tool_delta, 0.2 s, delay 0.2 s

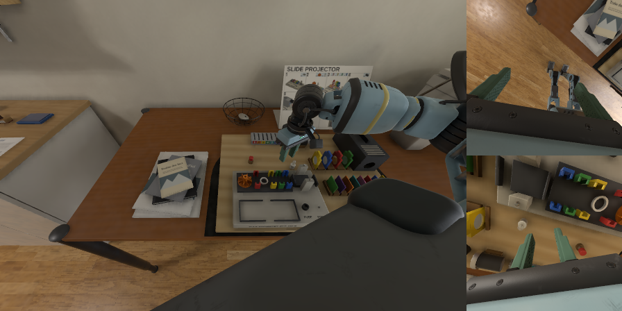R 194 410 379, 0 100 1, -87 0 -50, 35. L -395 118 59, 0 100 0, 91 0 41, 110. Base. Head -24 47. Camera 519, 0 73 68, 100 0 0

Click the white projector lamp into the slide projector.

R505448523500500527500 L500500500 B500500500
